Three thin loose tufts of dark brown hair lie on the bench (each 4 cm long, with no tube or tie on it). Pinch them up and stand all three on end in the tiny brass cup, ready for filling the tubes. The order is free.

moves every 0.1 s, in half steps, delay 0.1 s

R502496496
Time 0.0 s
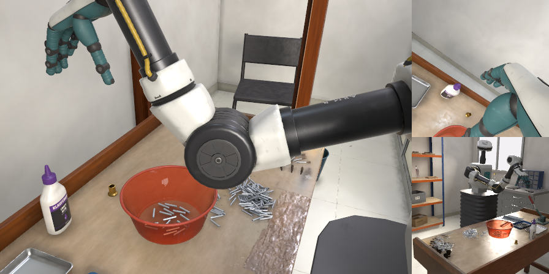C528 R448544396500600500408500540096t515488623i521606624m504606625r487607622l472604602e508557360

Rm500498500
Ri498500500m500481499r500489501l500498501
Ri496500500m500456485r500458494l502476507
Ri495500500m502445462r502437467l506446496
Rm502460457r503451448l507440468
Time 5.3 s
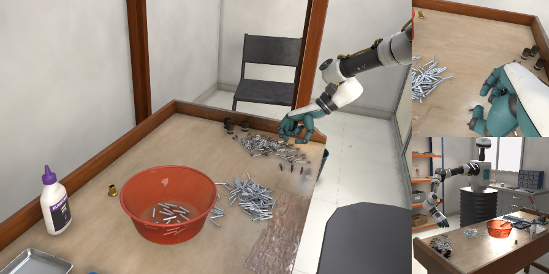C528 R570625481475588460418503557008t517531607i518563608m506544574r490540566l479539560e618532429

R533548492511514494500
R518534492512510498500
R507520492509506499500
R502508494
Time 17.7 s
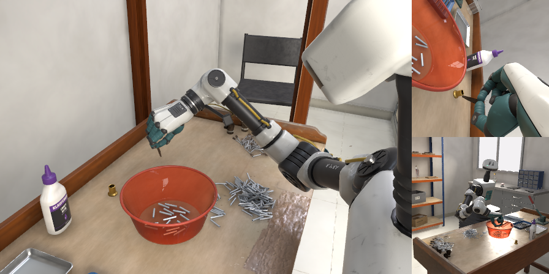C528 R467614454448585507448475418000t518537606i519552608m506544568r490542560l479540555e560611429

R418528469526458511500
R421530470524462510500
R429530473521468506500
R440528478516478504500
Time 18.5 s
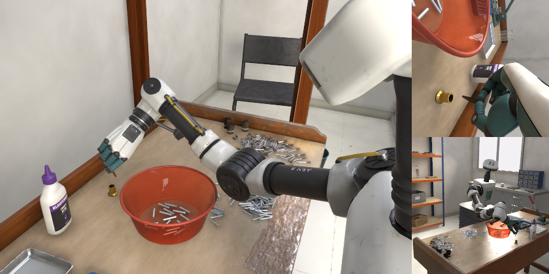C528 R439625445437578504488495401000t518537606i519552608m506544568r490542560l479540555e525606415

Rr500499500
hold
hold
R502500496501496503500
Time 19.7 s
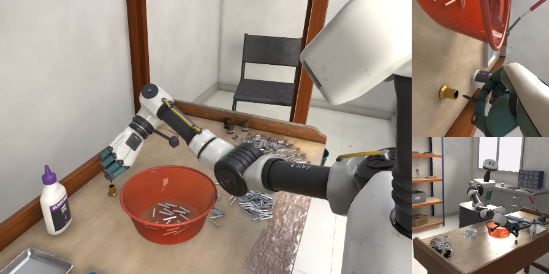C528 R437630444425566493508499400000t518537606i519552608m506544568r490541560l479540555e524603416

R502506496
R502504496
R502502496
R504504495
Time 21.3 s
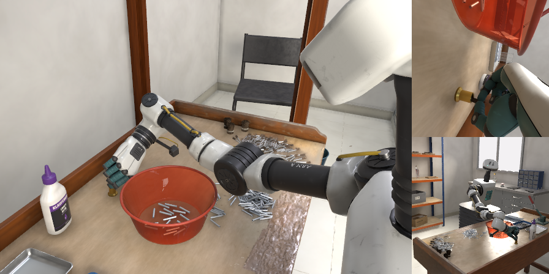C528 R438637444423563490513500401000t518537606i519552608m506544568r490541560l479540555e524603416

hold
hold
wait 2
R504496495
hold
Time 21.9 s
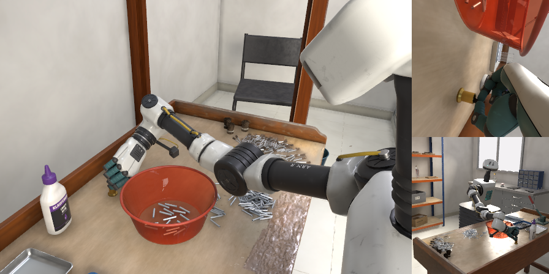C528 R438637444423563490513500401000t518537606i519552608m506544568r490541560l479540555e524603416

R504496495
hold
hold
Rt500501499i500499500
Rt500499500i500499500
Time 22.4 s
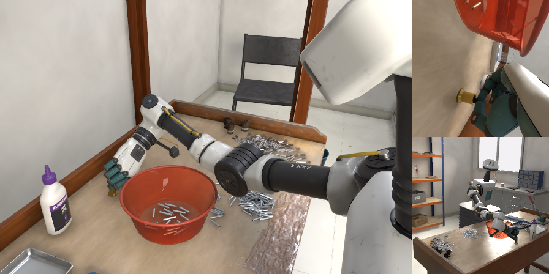C528 R438637444423563490513500401000t518537606i519552608m506544568r490541560l479540555e524604416

Rt500498500i500502500
Rt500495501i499505500
Rt500493500i499511500m500500502r500500501l500500501
Rt500496500i499509500r500500502l500499502
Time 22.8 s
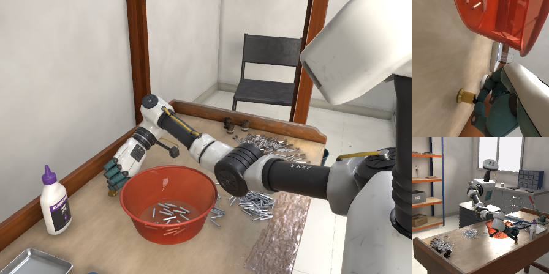C528 R438637444423563490513500401000t518535606i519554608m506544568r490541560l479540555e524604416

Rm500500502l500498503
Rm500500502r500500502
Rm500500504r500500502l500500502
Rm500500504
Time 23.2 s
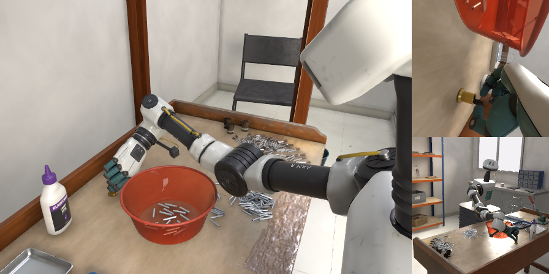C528 R438637444423563490513500401007t518531606i518563608m506544571r490541563l479539558e524604416

Rm500500502r500500502l500500501
Rm500500501
hold
R503490499r500499501l501500501
R502482505503500503500
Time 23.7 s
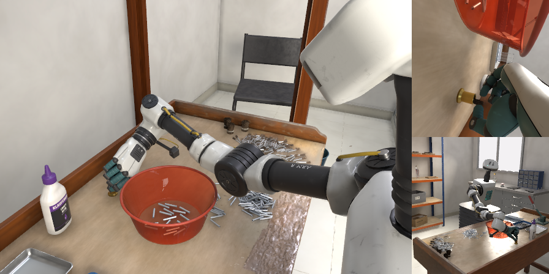C528 R438637444423563490513500401007t518531606i518563608m506543574r490541565l478539559e524604416

R502472520500510504500
R502462538494526509500
R509456553483542510500
R520452556468552509500
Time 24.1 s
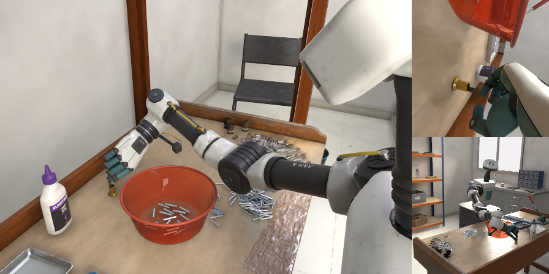C528 R438632451420560498501498400007t518531606i518563608m506543574r490540566l479539560e526604417

R543454548455550503500
R573460532448542496500
R601470517447532487500
R618480503457520478500
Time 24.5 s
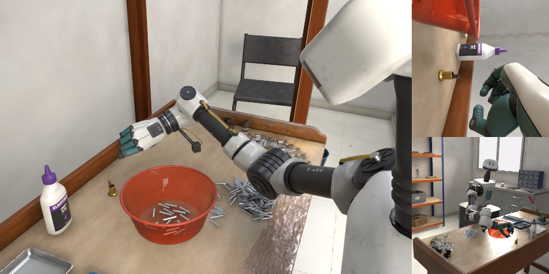C528 R449624461421562506468467411007t518531606i518563608m506543574r490540566l479539560e544612424

R624490497468510472500
R624500497479504466500
R620506502487502462500
R614510506494500463500
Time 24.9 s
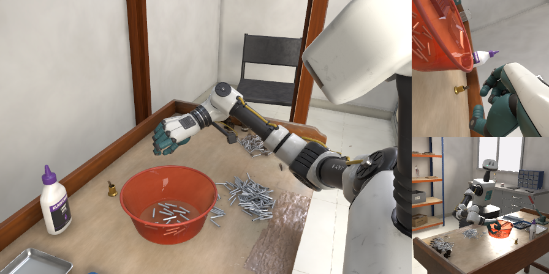C528 R474623461437577498453459422007t518531606i518563608m506543574r490540566l479539560e570611431

R602510509497500464500
R586510511502498468500
R565508511504498476500
R546506510503498482500
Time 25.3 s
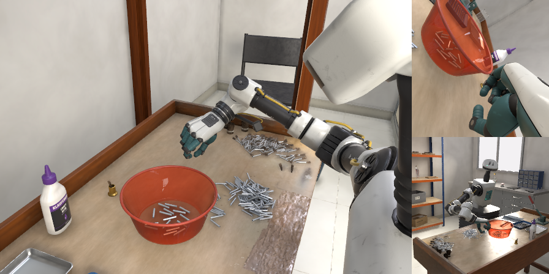C528 R495627463457590497444471422007t518531606i518563608m506543574r490540566l479539560e586601435

R528504505502498490500
R516500502500500494500
R507496499501500498500
R503496497
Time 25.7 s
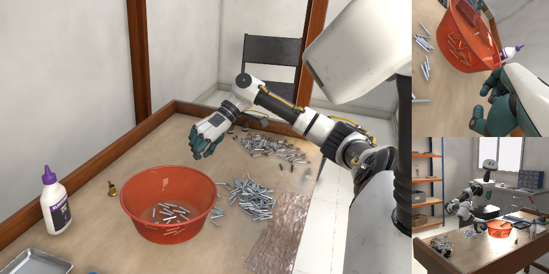C528 R500628465463593497443475422007t518531606i518563608m506543574r490540566l479539560e589598435

hold
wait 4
R501496498
hold
hold
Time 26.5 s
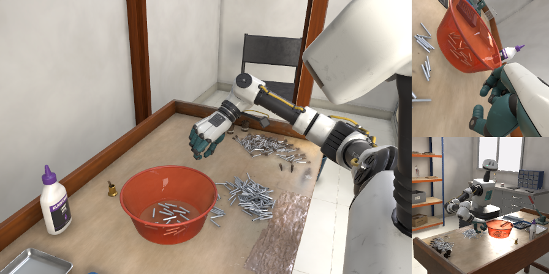C528 R500628465463593498443475421007t518531606i518563608m506543574r490540566l479539560e589598435

hold
R502488496
R502472496e491492496
R502456496e488480493
R503450497e485474489
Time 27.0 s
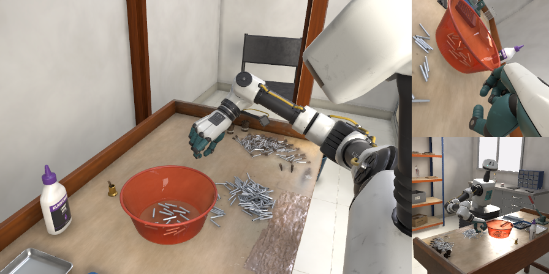C528 R500626465463593497443475422007t518531606i518563608m506543574r490540566l479539560e588597435

R502466496e483480489
Re484492491
hold
hold
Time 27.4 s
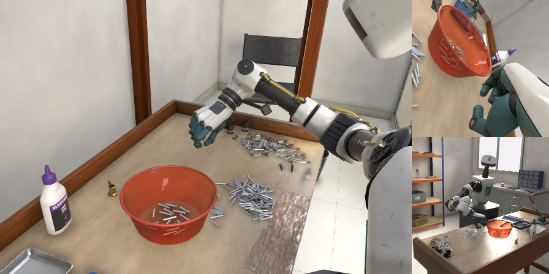C528 R500619465463593498443475422007t518531606i518563608m506543574r490540566l479539560e586592433

hold
hold
R505494498501500498500
R513494501
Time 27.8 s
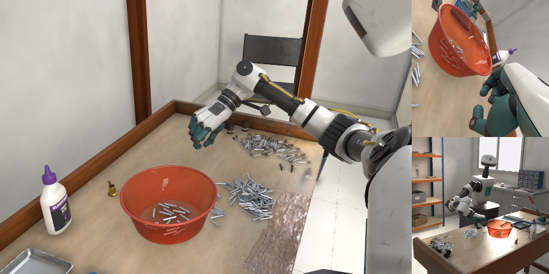C528 R500619465463593498443475422007t518531606i518563608m506543574r490540566l479539560e586592433

R524494504500502494500
R547492511499504487500
R569494517495506481500
R591496526488512476500
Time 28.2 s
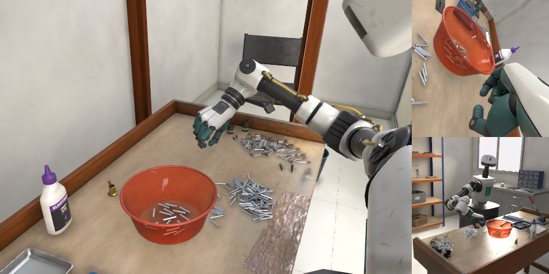C528 R505619467468595498441478422007t518531606i518563608m506543574r490540566l479539560e589589434

R606502530483518472500
R614508534481526468500
R616516534476532469500
R612526533475538470500
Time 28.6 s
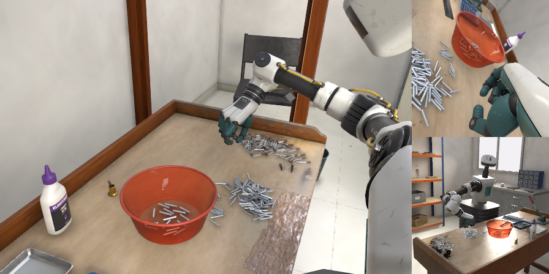C528 R527621473486599490428483433007t518531606i518563608m506543574r490540566l479539560e599578435

R608536531477544471500
R601544528481544473500
R590548524484542476500
R573550517490536483500
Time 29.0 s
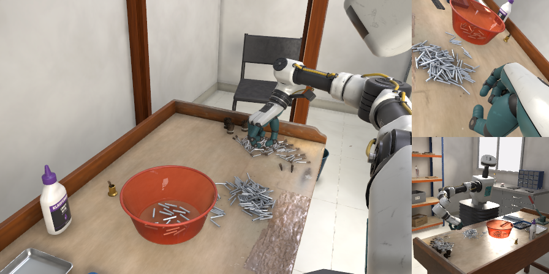C528 R549628481501597475409491460007t518531606i518563608m506543574r490540566l479539560e604568435

R558544511495528487500
R539532505499516491500
R526522500500510494500
R514512497502504496500
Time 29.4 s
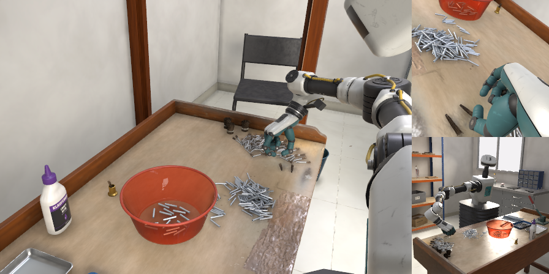C528 R561638484505595469402498480007t518531606i518563608m506543574r490540566l479539560e604569435

R509502495
hold
R503494493
hold
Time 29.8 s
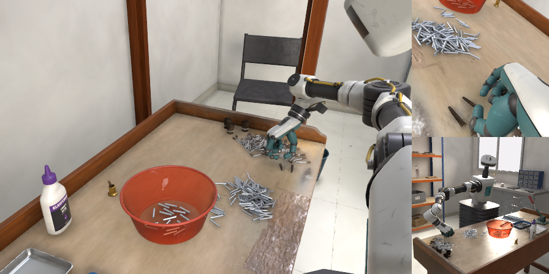C528 R563641485506595469402500482007t518531606i518563608m506543574r490540566l479539560e605570435

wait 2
R501500492
R502506490
R503516488
R502520490
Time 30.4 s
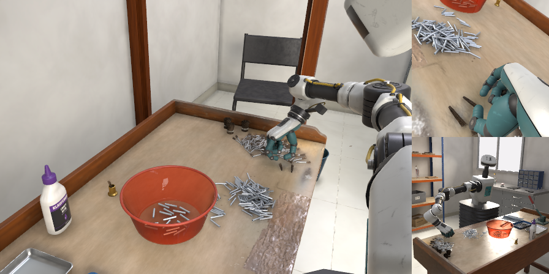C528 R563642485506595469402500482007t518531606i518563608m506543574r490540566l479539560e605571434

R501520492
R500512494
R501506492
R503500493
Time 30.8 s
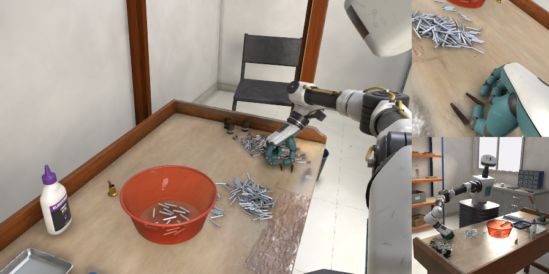C528 R563647484506595469402500482007t518531606i518563608m506543574r490540566l479539560e604576434

hold
hold
Rt499505500i500495500
hold
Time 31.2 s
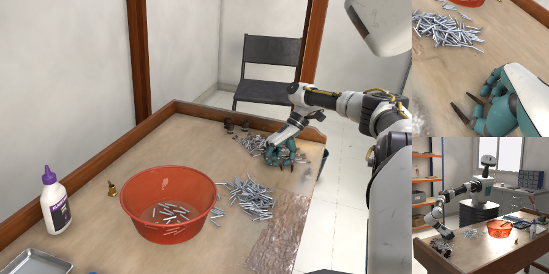C528 R563647484506595470402500482007t518531606i518563608m506543574r490540566l479539560e604576434

Rt500504500
Ri500495500
hold
Rt500501501i501496501
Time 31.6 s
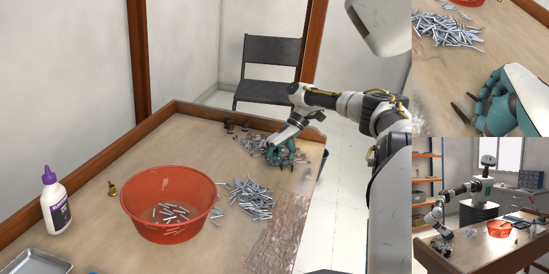C528 R563647484506595470402500482000t518536606i519556608m506543574r490540566l479539560e604576434

Rt500502500i501496500
Rt500503500i501496500
hold
Rt500499500i500499500
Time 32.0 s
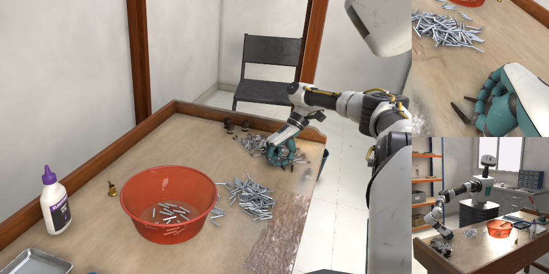C528 R563647484506595470402500482000t518538606i520552608m506543574r490540566l479539560e604577434

Rt500502499i500497498m500500498r500501498l500501498
Rt500503498m500500497r500500497l500500497
Ri500496498m500500497
R502494494m500500497r500500497l500500497
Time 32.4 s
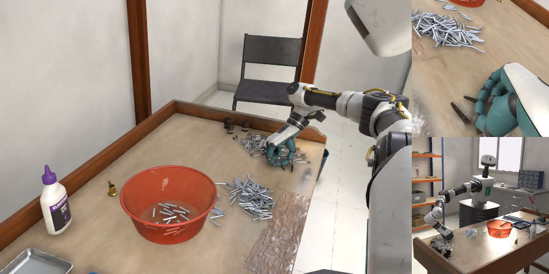C528 R563647484506595470402500482000t518538606i519552608m506544572r491540564l479539558e604577434

R500488494m500500497r500500497
R502482494m500500497l501501498
R503476493t500502499i501498498m500500497r499501498l500501498
R503472493t500502500
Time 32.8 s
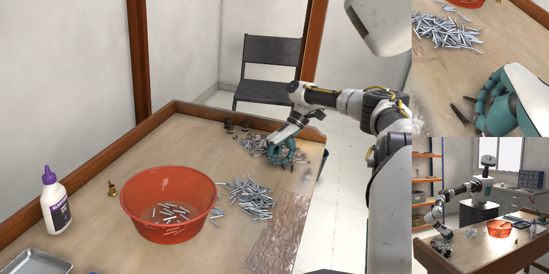C528 R563645484506595469402500482000t518538606i519552608m507544568r491540561l479540555e605575434

R501472492
R501476492i500498499m500500501
R501482492r500500501l501500501
hold
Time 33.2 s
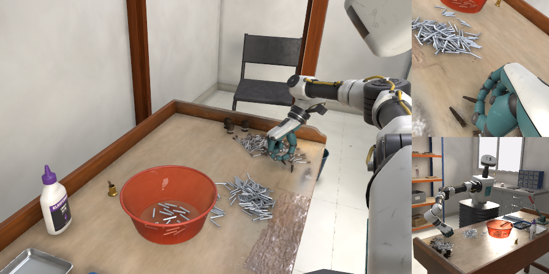C528 R563641484506595470402500482000t518538606i519552608m507544567r490541560l478540554e605569435

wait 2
R503494493
R503492493
R497486492502498501500
R487476488501494503500
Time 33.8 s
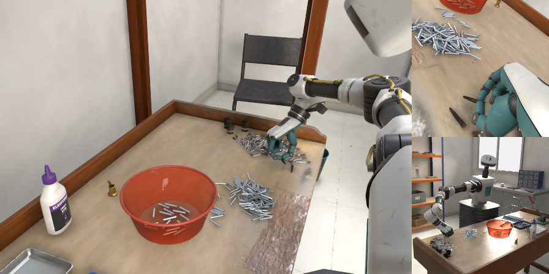C528 R563641484506595469402500482000t518538606i519552608m507544568r490541561l479540555e604568435

R468458483501486507500
R449442477504476512500
R427436468508466516500
R412436462512460518500
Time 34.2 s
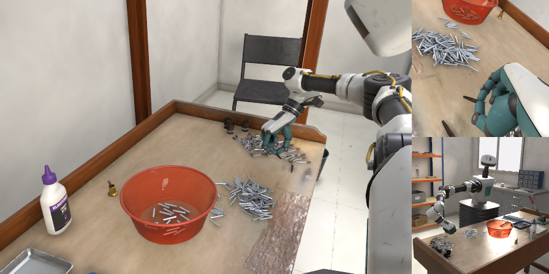C528 R556634483504596471404496472000t518538606i519552608m507544568r490541561l479540555e604566435

R398440458516456519500
R392448458520458519500
R386456458520462519500
R386460458520468519500
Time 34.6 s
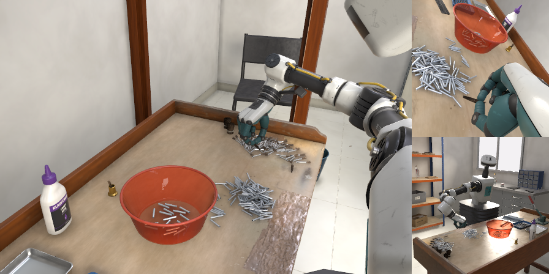C528 R536622476499598483418489444000t518538606i519552608m507544568r490541561l479540555e600576435

R391468460518476518500
R400474464514482519500
R415482470510490517500
R430486476507494516500
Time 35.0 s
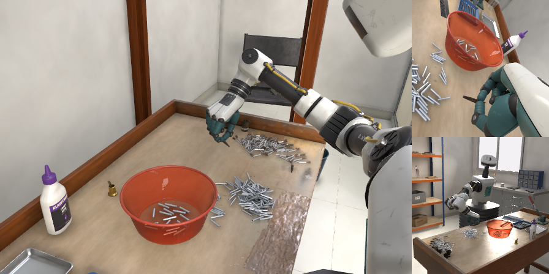C528 R512616469488599494432488428000t518538606i519552608m507544568r490541561l479540555e584589435

R449490481503498514500
R464492487500500511500
R481494492499500508500
R491496494
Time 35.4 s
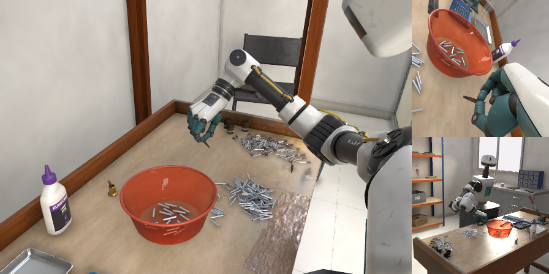C528 R500614465479598496435483426000t518538606i519552608m507544568r490541561l479540555e577594433

hold
hold
hold
R501500498
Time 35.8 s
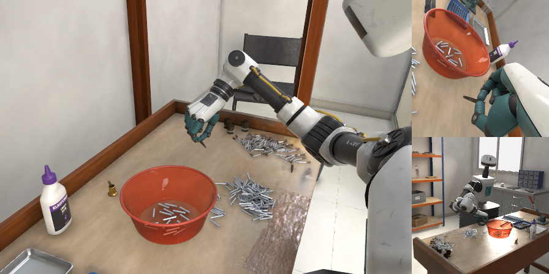C528 R498614465477597496436482426000t518538606i519552608m507544568r490541561l479540555e576594433

R501516498e497518503
R501534498e500534506
R502544496e505544509
R501530498e507534509
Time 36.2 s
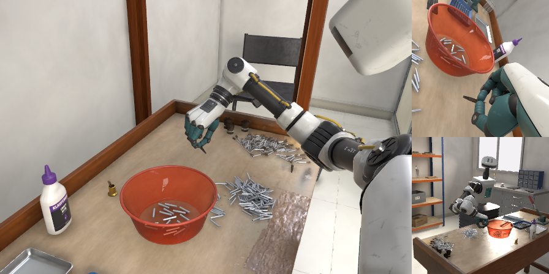C528 R498620465477597496436482426000t518538606i519552608m507544568r490541561l479540555e576598434

R503512497e505520509
R503494497
hold
hold
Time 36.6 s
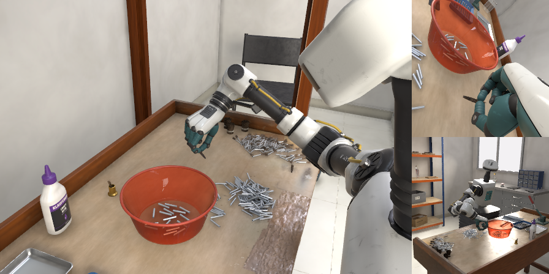C528 R498623465477597496436482426000t518538606i519552608m507544568r490541561l479540555e578602435

R502498496
hold
R498494495
R488490493502498501500
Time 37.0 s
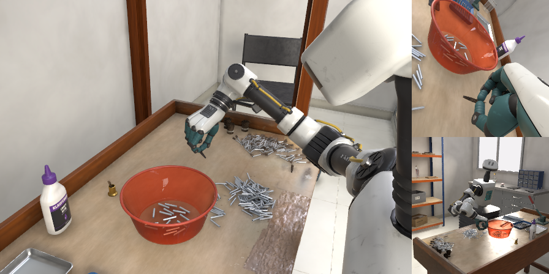C528 R498623465477597496436482426000t518538606i519552608m507544568r490541561l479540555e578602435

R469480487503494503500
R448470479506490507500
R427460472509486510500
R408452467511478515500
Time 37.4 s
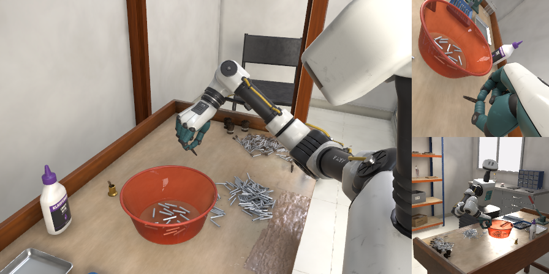C528 R490619462474596497440482422000t518538606i519552608m507544568r490541561l479540555e571604434

R397452460514470519500
R394460457519466523500
R398478458521464524500
R402496460520462525500
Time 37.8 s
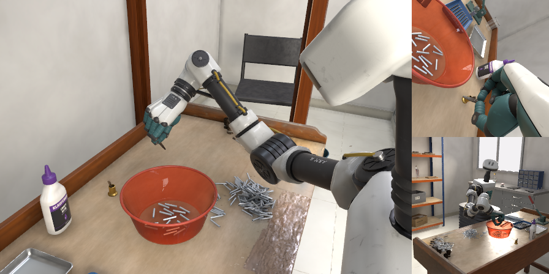C528 R468610455460592500461484409000t518538606i519552608m507544568r490541561l479540555e546604429

R407516462520462525500
R413532464519466523500
R422542468516472519500
R437542474512478513500
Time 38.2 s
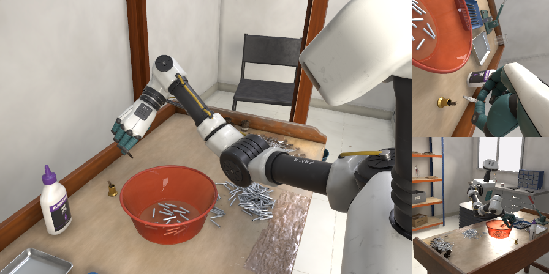C528 R448615448446584499488492401000t518538606i519552608m507544568r490541561l479540555e527600420

R454538481507486509500t500503498i501497498
R467528486504494506500i501496498r500501499
R481518492i500497498m500500499l500500499
R491506494t500502499
